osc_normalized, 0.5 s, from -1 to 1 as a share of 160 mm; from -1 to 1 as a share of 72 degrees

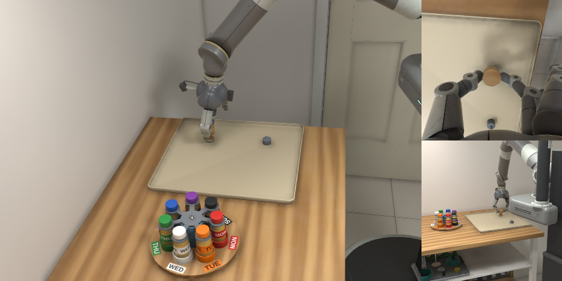R 694 -195 55, 16 -9 -98, -26 -96 4, 34, tips 0 -30 175, 30 119 162, 0 27 177, -30 119 162. Camera 649 1055 864, 3 -82 -57, -100 2 -8

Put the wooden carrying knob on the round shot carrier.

[0.002, 0.027, 0.094, 0.000, 0.000, 0.000, 0.75, 0.000, 0.000, 0.000, 0.000, -0.080, 0.052, 0.000, -0.009, -0.002, 0.000, -0.040, 0.026]
